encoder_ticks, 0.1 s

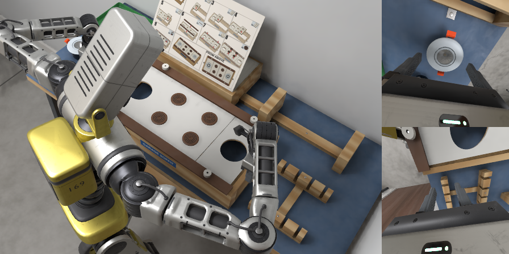R joints 90 59 -86 111 -88 94 -60, 414 -253 1032, 0 0 -100, 93 37 0, 45. L joints 91 113 -104 123 -97 80 -57, 233 470 944, 0 0 -100, -93 -38 0, 110. Torso joints 462. Base. Camera -150 -693 2208, 34 47 -81, 84 -55 3
3077,2716,1073,3305,1045,3123,1367,45,3087,3332,863,3447,940,2953,1399,110,462,0,0,2048

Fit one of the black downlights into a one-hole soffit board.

3077,2716,1073,3305,1045,3123,1367,45,3077,3327,846,3440,930,2928,1392,110,462,0,0,2048
